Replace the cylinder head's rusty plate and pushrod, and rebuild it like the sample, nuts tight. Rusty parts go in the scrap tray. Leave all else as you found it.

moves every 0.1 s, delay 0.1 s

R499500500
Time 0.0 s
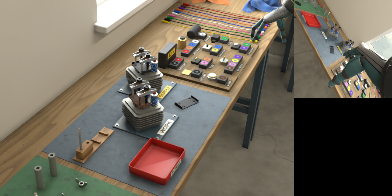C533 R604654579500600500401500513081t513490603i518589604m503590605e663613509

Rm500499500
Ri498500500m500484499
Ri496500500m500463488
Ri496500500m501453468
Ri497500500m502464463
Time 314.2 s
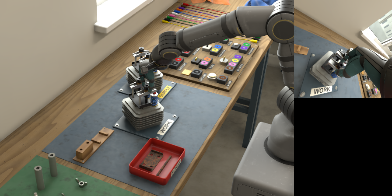C533 R503680545500600500437501578015t512520604i513559606m506537559e588602500

R500499502500453500500m500500502e514496520
R500499502500456500500m500500502
R500499503500457501500e505501524
R499499501499456501500
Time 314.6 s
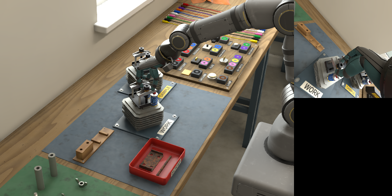C533 R503680545501600500406501534015t513520605i513559606m506536562e592601507

R499499501499449500500
R499499500499441500500
R498500500499435501500
R499500501499432501500
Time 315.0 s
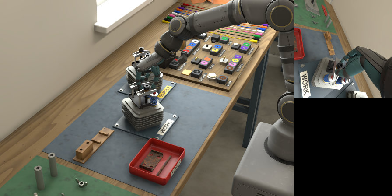C533 R503680545501600501405501469015t513520605i513559606m506536562e588605517

R499500501499432501500
R500500501500432500500
R500500501500433500500
R501500501500434500500
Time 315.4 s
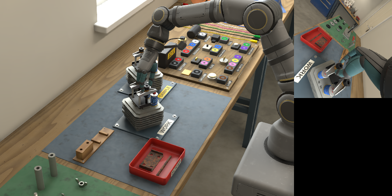C533 R503680545500600501458500409015t513520605i513559606m506536562e577617531

R501500501499443499500
R501500500500455499500
R501500500500473499500
hold
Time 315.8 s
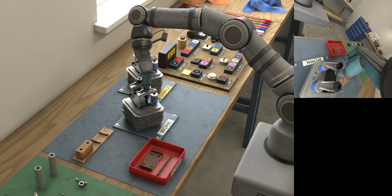C533 R503680545500600500515500401015t513520605i513559606m506536562e565630535

hold
hold
R500499500500497500500t500502500i500497500
R500499500500495500500t500505500i500494500
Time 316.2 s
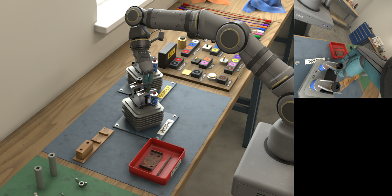C533 R503680546500600500519500402014t513520605i513558606m506536562e564631535

R500500500500496500500t500505500i500494500
R500500500500502500500t500505500i500494500
R500500501500512500500t500504500i500494500
R500499501500523500500t500499500
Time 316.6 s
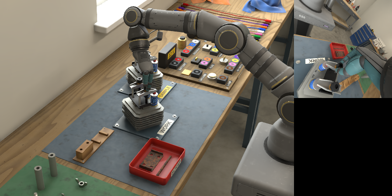C533 R503680545500600500518500402007t513525605i513552606m506537562e564631535

R500499501500538500500t500505498i501493497
R501499501500551500500t501512496i502487495m500500497
R501499501500560501500t502517494i503484493
R501499501500563501500
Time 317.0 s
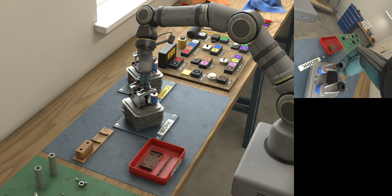C533 R503680545500600500466500406005t512526604i513551605m506537560e575619533

R501499501500564500500i503484494m500500497
R501499501500564500500
R501499500500565500500t503515495m500500497
R501499500500564500500
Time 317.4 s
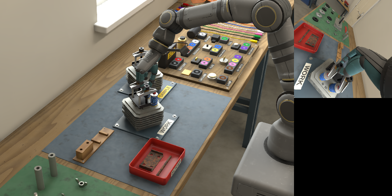C533 R503680546500600500410500456004t511527604i514551605m506537557e587606521

R501499500500560500500m500500497
R501499500500555500500
R501499500501551500500e507493471
R501499500501548500500t504514496m500501498
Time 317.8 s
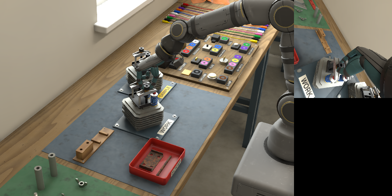C533 R503680546501600499403501524004t512527604i514552606m506537554e592602509

R500499499500545500500e496498477
R500500499500546500500
R500499500501550500500
R500499500502555500500
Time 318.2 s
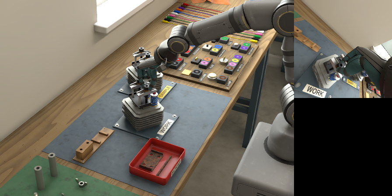C533 R503680546501600498430502571004t512528604i514552606m506538553e590602502

R499499500502559500500
R499499500502562500500
R499499500501564500500
R500499500501561500500
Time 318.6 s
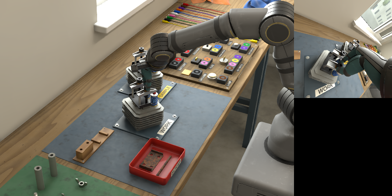C533 R503680546500600499495501600005t512527604i514551606m506538553e578607497

R500499500501552500500
R499499500500538499500t504515495
R499499500500522499500
hold
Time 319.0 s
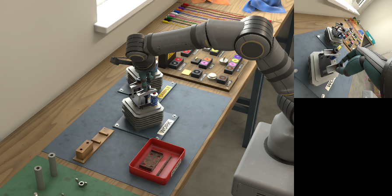C533 R503680546500600500545500589005t512527604i514551606m506538553e566615496

hold
hold
R500499500500495500500t503509497i501490496
R500499500500487500500t500502500i500498500
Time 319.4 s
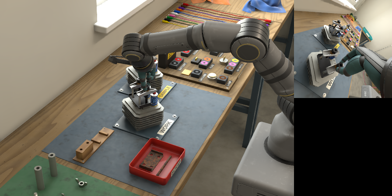C533 R503680546500600500546500589005t513527604i514551606m506538553e565615496

R500499501500470500500t500499500i500501500
R500499501500454500500t500498500i500501500
R500499501500443500500t500498500i500501500
R500500500500439500500t500498500i500502500
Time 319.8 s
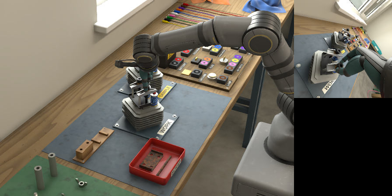C533 R503680546500600500501500600009t513524605i514554606m506538553e576607497

R500500500500438500500t500495500i500506500m500499503
R500500500499439501500t500495500i500506499m500500505
R500499500499444501500t500497500i500503499m500500505
R500499501499450501500i499501500m500500505
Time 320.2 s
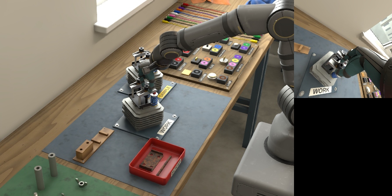C533 R503680545501600499434501575016t513520605i514559605m506537557e589602502

R500499501500455500500i499499500m499499504e513498518
R500499502500456500500t500501500m499499504
R500499502500456500500m500500502e504502525
R499499501500453501500
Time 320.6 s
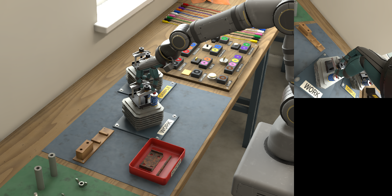C533 R503680545501600500405501531015t513520605i513559605m505536562e593601508

R499500501499447501500m500500501
R498499500499441501500
R498499500499438501500
R499499501499437501500
